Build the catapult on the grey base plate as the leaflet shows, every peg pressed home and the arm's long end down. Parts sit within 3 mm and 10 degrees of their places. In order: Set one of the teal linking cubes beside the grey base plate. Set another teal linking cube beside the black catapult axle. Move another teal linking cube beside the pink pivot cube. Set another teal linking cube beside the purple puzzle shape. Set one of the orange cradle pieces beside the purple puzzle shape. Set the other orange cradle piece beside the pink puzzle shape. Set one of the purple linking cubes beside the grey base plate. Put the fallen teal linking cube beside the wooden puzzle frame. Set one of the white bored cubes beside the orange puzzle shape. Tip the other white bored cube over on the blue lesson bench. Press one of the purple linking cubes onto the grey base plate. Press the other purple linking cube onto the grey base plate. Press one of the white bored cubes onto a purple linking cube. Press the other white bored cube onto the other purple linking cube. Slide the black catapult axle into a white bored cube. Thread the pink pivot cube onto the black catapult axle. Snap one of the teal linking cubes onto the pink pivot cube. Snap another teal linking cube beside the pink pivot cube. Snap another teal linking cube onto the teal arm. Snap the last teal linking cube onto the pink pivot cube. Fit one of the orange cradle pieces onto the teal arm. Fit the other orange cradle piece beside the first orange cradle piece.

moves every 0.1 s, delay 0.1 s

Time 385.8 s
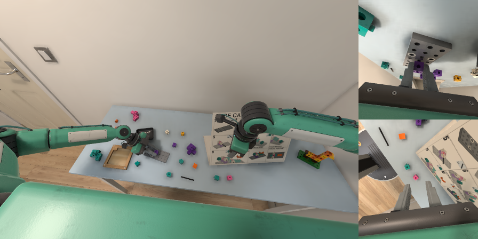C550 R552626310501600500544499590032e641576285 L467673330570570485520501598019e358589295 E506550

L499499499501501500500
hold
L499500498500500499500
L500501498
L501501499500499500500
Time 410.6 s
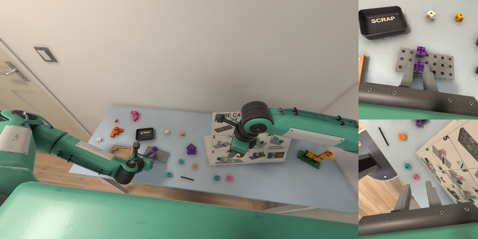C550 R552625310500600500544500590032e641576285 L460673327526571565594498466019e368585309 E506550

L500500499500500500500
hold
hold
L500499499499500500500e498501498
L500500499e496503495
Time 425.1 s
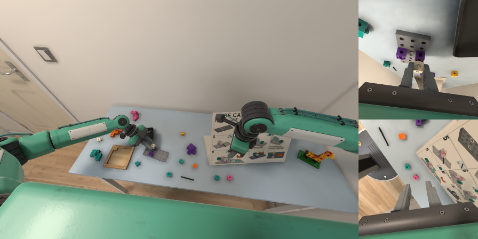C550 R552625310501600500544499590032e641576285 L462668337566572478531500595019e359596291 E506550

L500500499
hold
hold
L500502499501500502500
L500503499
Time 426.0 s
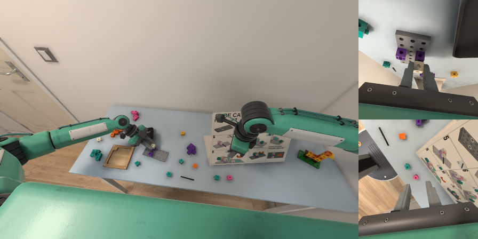C550 R552625310501600500544499590032e641576285 L462668338566572479531500595019e359597292 E506550

Le503500504
hold
L500504499
L500503499
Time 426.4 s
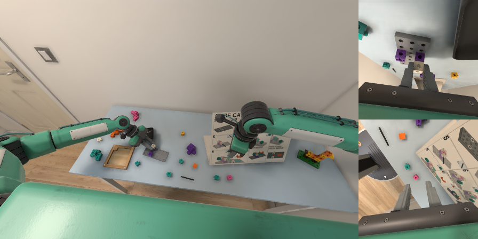C550 R552626310500600500544499590032e641576286 L462669338566572479531500595019e359597293 E506550

L500502499
hold
hold
L500501499500500501513
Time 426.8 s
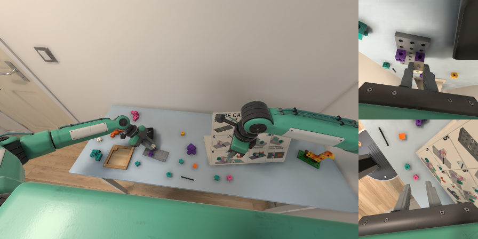C550 R552626310501600500544500590032e641576285 L462669337566572479531500595019e359597292 E506550

L499498500500500500500
L495490501
L488479503500499501500
L482468503495492502500
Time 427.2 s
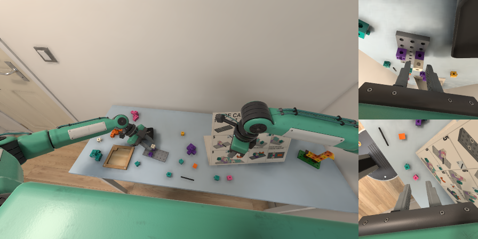C550 R552626310500600500544500590032e641576285 L460666338566572478531501595032e359596291 E506550

L479462502490485504500
L476462502486478505500
L473467502482473506500
L471474502480471506500
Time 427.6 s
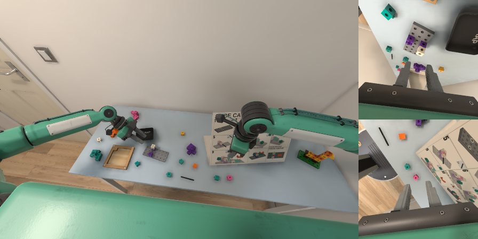C550 R552626310501600500544499590032e641576285 L450651339566573483504518598032e352586286 E506550

L472479503481471505500e486477483
L472484503481471504500
L471487502481470504500
L471490502481470503500
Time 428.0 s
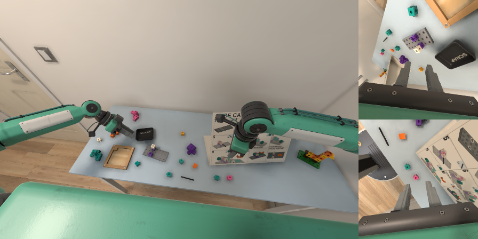C550 R552625310501600500544500590032e641576285 L437643341566575491461544581032e345576278 E506550

L472492502481470502500
L472495503481470502500
L471496503481470501500
L471498502481471500500
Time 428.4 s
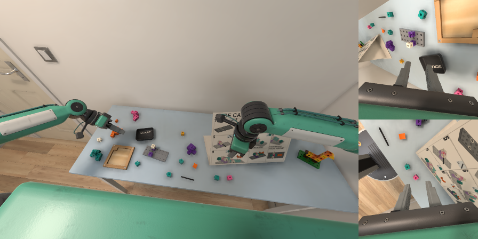C550 R552625310501600500544499590032e641576285 L425640343565576499431560540032e341569269 E506550

L471500502481471499500
L471502502481470499500
L471503502482470498500
L472503503482470497500
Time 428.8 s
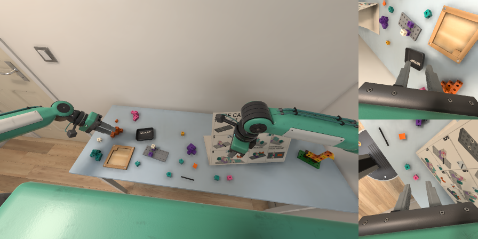C550 R552625310501600500544499590032e641576285 L412641344565576506425565487032e339565263 E506550

L472505503481470496500
L471507503481471496500
L471508503482471495500
L472510502482471494500
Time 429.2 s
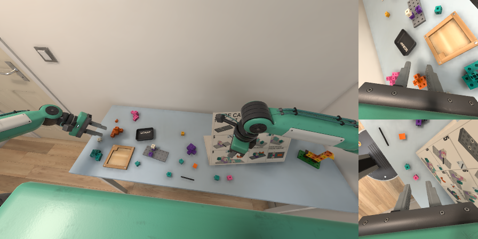C550 R552625310501600500544499590032e641576285 L399644346565575514446559440032e338561258 E506550

L471512502482470494500
L472514503482471493500
L472516502482471492500
L472519503482471492500
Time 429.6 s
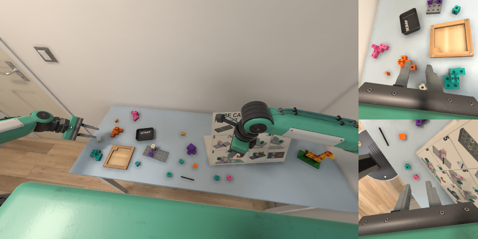C550 R552625310501600500544499590032e641576285 L386650348564573522486540409032e338560256 E506550

L472523503482472491500
L473527503483473490500
L475529502484475491500
L481528501487480493500
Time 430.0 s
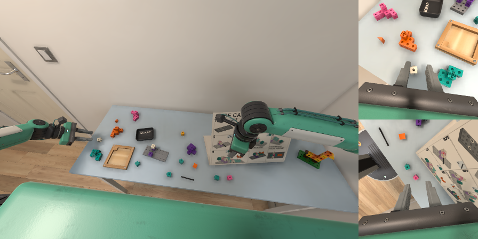C550 R552625310501600500544499590032e641576285 L373661349564571530530513405032e338563258 E506550

L487523501492486495500
L494512500496493498500
L499503499499498500500
hold
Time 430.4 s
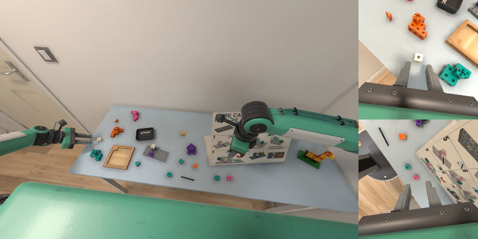C550 R552625310501600500544499590032e642576285 L368670349563571533547500412032e340568261 E506550

hold
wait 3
L501498499
L501497499
hold
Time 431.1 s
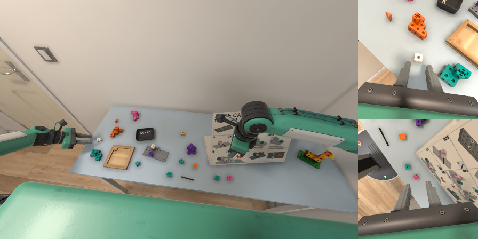C550 R552625310501600500544499590032e641576285 L369670350563571533546500411032e339568261 E506550

hold
hold
L509507504499502499500e503508512
L516514509499504498500
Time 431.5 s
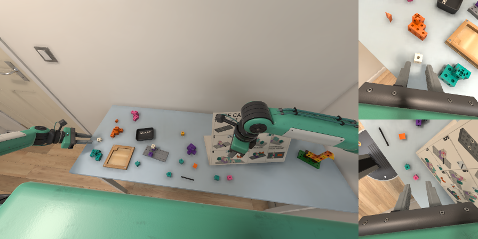C550 R552625310501600500544499590032e641576285 L369670350563571533546500411032e339568261 E506550

L517515510500503498500
L513514505
L508507502
hold
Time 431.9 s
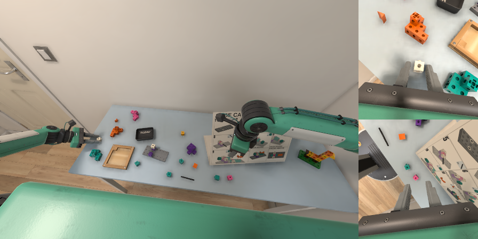C550 R552625310501600500544500590032e641575285 L375676353566569530543498410032e342573268 E506550

hold
hold
hold
L500500499500501501500
L501501499
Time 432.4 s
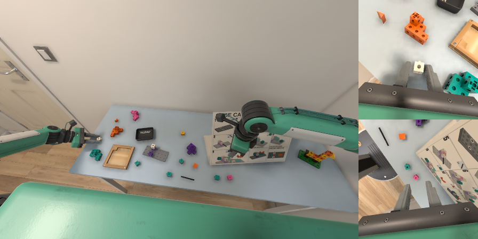C550 R552625310501600500544499590032e641575285 L375676353565569530543498410032e342574268 E506550

L501500499500501501500
hold
hold
L501499499500500500468
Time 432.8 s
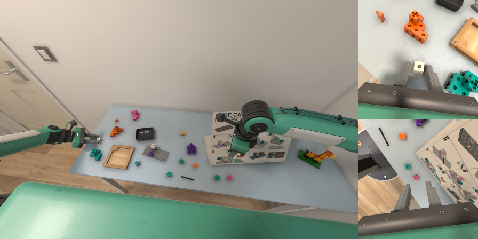C550 R552625310501600500544499590032e641575285 L375676353565570529542499409032e342574269 E506550

hold
hold
hold
L501497499
L501487499
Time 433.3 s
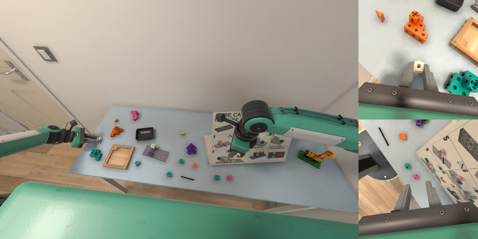C550 R552625310501600500544499590032e641575285 L375676353565570529542499409019e342574269 E506550

L503475499501502501500
L511472496507511504500
L520476492514521507500
L526480491518526508500
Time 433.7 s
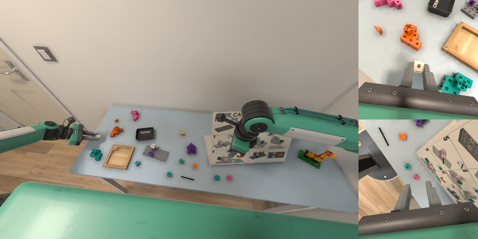C550 R552625310501600500544499590032e641575285 L379667353565571527531507405019e340570265 E506550

L528484491519528509500
L529487490520529508500
L529488490520529507500
L529490490520530507500
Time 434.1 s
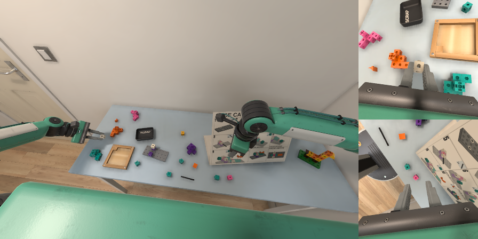C550 R552625310501600500544500590032e641575285 L391661349566572520487537408019e339567263 E506550

L529491491520530506500
L530493490520529505500
L530494490520529505500
L529494490520530504500
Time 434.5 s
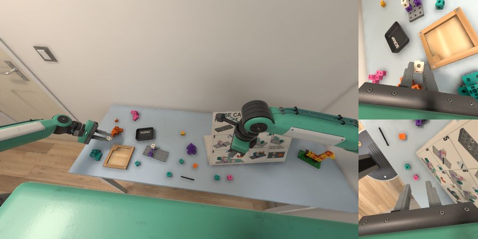C550 R552625310501600500544500590032e641575285 L403658345567573512447558438019e340567263 E506550

L529494490520530503500
L529495490520529502500
L529496491520530502500e504505512
L529497490520530501500
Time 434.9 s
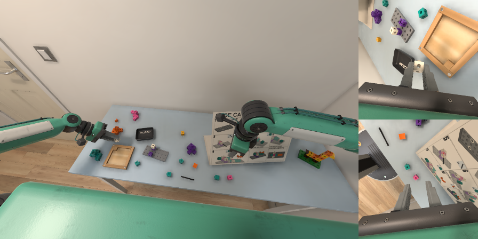C550 R552625310501600500544499590032e641575285 L416656341568574504427567488019e340569266 E506550

L529497491520529501500
L530499490520530500500
L529498490521530499500
L529499490521529498500
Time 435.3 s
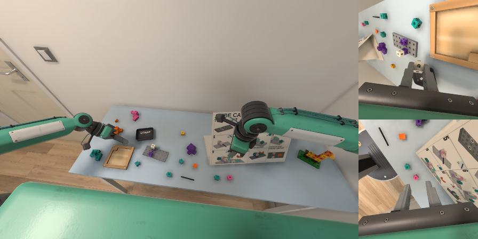C550 R552625310501600500544499590032e641576285 L428656337567574496434563541019e342573271 E506550

L529500490520529497500
L529501490520530497500
L529502491520530496500
L529503491520529495500
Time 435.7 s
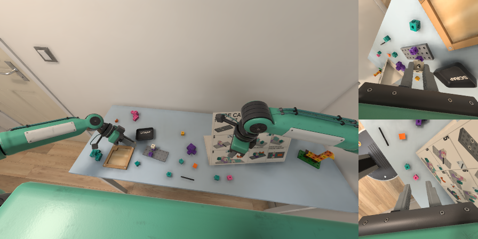C550 R552625310501600500544499590032e641576285 L441656333568573489465545582019e345578276 E506550

L528504491521529495500e510513516
L526505491520527494500
L524506492518525494500
L521508492515522495500
